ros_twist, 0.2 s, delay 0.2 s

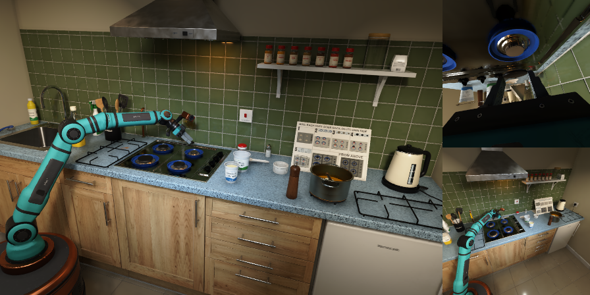R 974 -403 91, 38 -64 -67, 86 52 -1, 48. Base. Camera -335 -1601 720, 76 55 -36, 59 -80 3

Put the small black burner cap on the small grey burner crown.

twist: {linear: {x: -0.001, y: -0.001, z: -0.002}, angular: {x: 0.00, y: 0.00, z: 0.00}}
gripper: {position: 0.038}
cmd_vel: {linear: {x: 0.000, y: 0.000}, angular: {z: 0.00}}
